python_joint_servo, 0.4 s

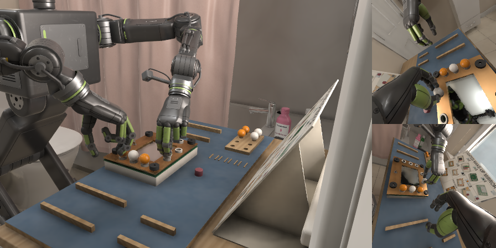R joints 106 65 -110 112 102 -47 -12, 453 -212 138, -1 0 -100, 58 82 -1, 37, tips 15 21 124, 24 73 125, 6 73 125, -10 40 66, -21 39 59. L joints 97 22 -111 90 105 -35 -13, 489 -32 83, 0 0 -100, -28 96 0, 14, tips 15 -32 124, 24 -61 125, 6 -61 125, -10 -43 56, -22 -42 51. Torso joints 359. Base. Camera 894 -661 423, -46 82 -34, 87 50 3
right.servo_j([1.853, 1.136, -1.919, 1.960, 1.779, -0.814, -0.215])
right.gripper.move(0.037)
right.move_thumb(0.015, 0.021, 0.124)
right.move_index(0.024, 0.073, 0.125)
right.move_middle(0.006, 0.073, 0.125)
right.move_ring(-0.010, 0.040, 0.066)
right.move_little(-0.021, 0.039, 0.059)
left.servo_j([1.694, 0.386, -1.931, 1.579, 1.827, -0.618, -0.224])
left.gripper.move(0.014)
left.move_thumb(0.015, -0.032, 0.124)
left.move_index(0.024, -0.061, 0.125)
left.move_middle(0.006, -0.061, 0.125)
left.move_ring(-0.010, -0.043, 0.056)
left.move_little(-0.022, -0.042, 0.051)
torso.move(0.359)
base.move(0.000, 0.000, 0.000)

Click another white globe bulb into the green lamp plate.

right.servo_j([1.851, 1.135, -1.920, 1.958, 1.780, -0.813, -0.216])
right.move_ring(-0.010, 0.040, 0.065)
left.servo_j([1.708, 0.394, -1.917, 1.581, 1.841, -0.640, -0.229])
left.gripper.move(0.025)
left.move_thumb(0.015, -0.026, 0.124)
left.move_index(0.023, -0.068, 0.125)
left.move_middle(0.006, -0.068, 0.126)
left.move_ring(-0.010, -0.044, 0.055)
left.move_little(-0.021, -0.042, 0.051)
